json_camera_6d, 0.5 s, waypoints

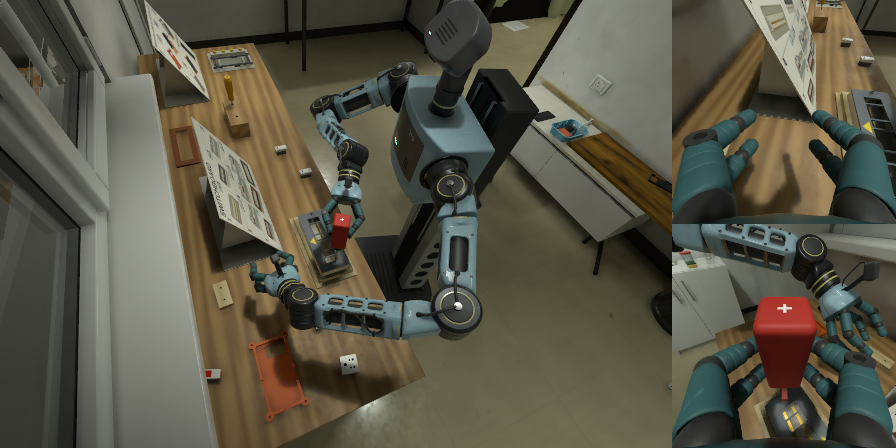R 12 19 849, -16 97 -20, -99 -16 1, 35, tips 19 -25 130, 19 26 130, -19 26 130, -19 -25 130. L -179 113 864, -50 -30 81, 84 -40 37, 57, tips 19 37 131, 19 -37 131, -19 -38 131, -19 37 131. Base. Camera 933, 9 -57 -81
{"right": {"position": [0.012, 0.019, 0.849], "rotation": [0.025, -0.197, -0.980, -0.987, -0.159, 0.007], "gripper": 0.035, "thumb": [0.019, -0.025, 0.130], "index": [0.019, 0.026, 0.130], "middle": [-0.019, 0.026, 0.130], "ring": [-0.019, -0.025, 0.130]}, "left": {"position": [-0.179, 0.113, 0.864], "rotation": [-0.211, -0.868, -0.450, 0.841, -0.396, 0.370], "gripper": 0.057, "thumb": [0.019, 0.037, 0.131], "index": [0.019, -0.037, 0.131], "middle": [-0.019, -0.038, 0.131], "ring": [-0.019, 0.037, 0.131]}, "base": [0.000, 0.000, 0.000]}

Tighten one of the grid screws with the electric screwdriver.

{"right": {"position": [0.010, 0.026, 0.858], "rotation": [0.029, -0.179, -0.984, -0.988, -0.154, -0.001], "gripper": 0.020, "thumb": [0.019, 0.007, 0.115], "index": [0.019, -0.021, 0.100], "middle": [-0.019, -0.022, 0.100], "ring": [-0.019, 0.022, 0.101]}, "left": {"position": [-0.179, 0.113, 0.864], "rotation": [-0.211, -0.868, -0.449, 0.841, -0.396, 0.370], "gripper": 0.057, "thumb": [0.019, 0.037, 0.131], "index": [0.019, -0.037, 0.131], "middle": [-0.019, -0.038, 0.131], "ring": [-0.019, 0.037, 0.131]}, "base": [0.000, 0.000, 0.000]}
